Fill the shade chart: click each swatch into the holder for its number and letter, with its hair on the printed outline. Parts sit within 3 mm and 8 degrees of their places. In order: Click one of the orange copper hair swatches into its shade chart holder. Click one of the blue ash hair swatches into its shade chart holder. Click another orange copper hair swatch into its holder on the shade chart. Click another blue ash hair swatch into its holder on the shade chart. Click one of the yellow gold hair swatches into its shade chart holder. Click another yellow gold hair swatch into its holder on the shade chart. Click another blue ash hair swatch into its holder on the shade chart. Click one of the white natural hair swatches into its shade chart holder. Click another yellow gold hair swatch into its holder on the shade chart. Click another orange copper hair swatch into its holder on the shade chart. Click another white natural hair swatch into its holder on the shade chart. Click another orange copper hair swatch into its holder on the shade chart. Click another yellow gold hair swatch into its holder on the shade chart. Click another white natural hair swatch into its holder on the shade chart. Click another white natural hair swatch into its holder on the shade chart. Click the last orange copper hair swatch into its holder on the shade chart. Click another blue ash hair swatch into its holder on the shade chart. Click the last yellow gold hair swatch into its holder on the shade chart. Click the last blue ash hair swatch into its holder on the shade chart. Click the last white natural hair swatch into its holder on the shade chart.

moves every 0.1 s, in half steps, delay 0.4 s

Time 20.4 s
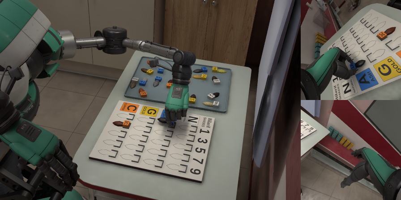C538 R452657387500600500597500474096t515488623i521606624m504606625r487607622l472604602e374667368 L525727512504599511525489596009t516470624i517437626m507455563r490457556l478458551e471691583

L501502498489500501500
L501504502482500505500
L501506504479500507500
L503508505482500505500
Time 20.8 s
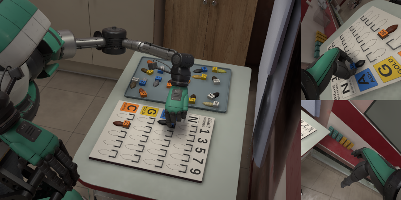C538 R452657387500600500597500474096t515488623i521606624m504606625r487607622l472604602e374667368 L525729512505599511523488597009t516470624i517438626m507455563r490457556l478458551e471692584

L501514504
L501520502
L499522502t504477492
L500522500
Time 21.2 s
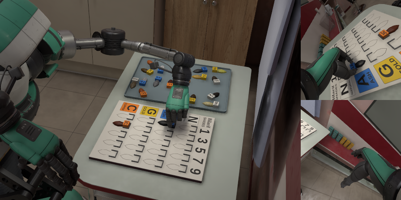C538 R452657387500600500597500474096t515488623i521606624m504606625r487607622l472604602e374667368 L526729512502600499523500597009t516471624i517438626m507455563r490457556l478458551e469694585

L500512500t501477492i502522491
L499502502
L501498502
L502494501
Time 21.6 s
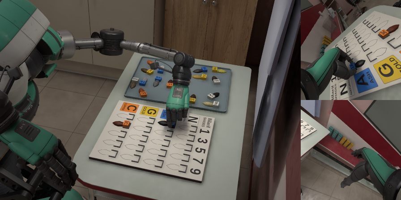C538 R452657387500600500597500474096t515488623i521606624m504606625r487607622l472604602e374667368 L526730512502600496523504597009t516471624i517438625m507455563r490457556l478458551e468695586

hold
hold
hold
hold
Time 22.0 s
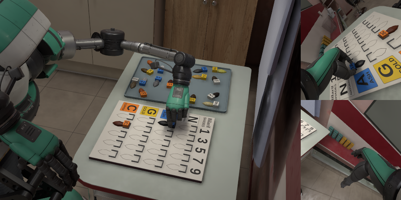C538 R452657387500600500597500474096t515488623i521606624m504606625r487607622l472604602e374667368 L525729512501600497524503597009t515471624i515438625m507455563r490457556l478458551e469695586

L502498501t501488497i502511497
L502500501t500499500i500501500
L502498501t500501500i500499500
L502496501t500501500i500499500
L502490501t500502500i500499500
L499484502t500503500i500498500e501488502
L496476505498504499500i500497499
L492472514498510499500m500501503r500502502l500501502
